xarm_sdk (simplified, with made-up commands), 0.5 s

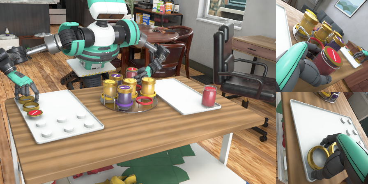R 343 -562 20, 1 0 -100, 77 64 1, 79, tips 15 0 124, 24 94 125, 6 94 125, -10 40 66, -21 39 59. L 421 1 53, -33 -91 -25, -94 34 -2, 59, tips 15 -10 124, 21 -83 126, 5 -84 125, -13 -84 121, -27 -80 109. Base. Camera 1612 -965 580, -71 60 -37, 63 77 6
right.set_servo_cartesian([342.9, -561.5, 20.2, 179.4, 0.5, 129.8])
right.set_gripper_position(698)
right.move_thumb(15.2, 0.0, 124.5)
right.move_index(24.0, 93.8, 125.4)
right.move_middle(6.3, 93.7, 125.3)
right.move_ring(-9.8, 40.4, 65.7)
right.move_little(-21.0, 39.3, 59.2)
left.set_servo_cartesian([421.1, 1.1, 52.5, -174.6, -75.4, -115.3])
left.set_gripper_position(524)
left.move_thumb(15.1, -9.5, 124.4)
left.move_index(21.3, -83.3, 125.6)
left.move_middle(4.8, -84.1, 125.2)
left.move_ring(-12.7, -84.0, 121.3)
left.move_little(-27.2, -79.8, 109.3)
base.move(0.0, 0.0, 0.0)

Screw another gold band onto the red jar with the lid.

right.set_servo_cartesian([343.1, -561.4, 20.6, 179.4, 0.5, 129.8])
right.set_gripper_position(467)
right.move_thumb(15.3, 11.2, 124.5)
right.move_index(23.5, 84.3, 125.4)
right.move_middle(6.3, 84.2, 125.0)
right.move_ring(-9.8, 40.4, 65.2)
right.move_little(-21.6, 39.3, 58.6)
left.set_servo_cartesian([420.8, 1.5, 49.8, -175.8, -75.6, -114.2])
left.set_gripper_position(394)
left.move_thumb(14.7, -50.5, 114.4)
left.move_index(20.6, -60.1, 122.3)
left.move_middle(5.2, -70.0, 122.2)
left.move_ring(-12.4, -77.7, 120.7)
left.move_little(-28.6, -79.9, 109.3)
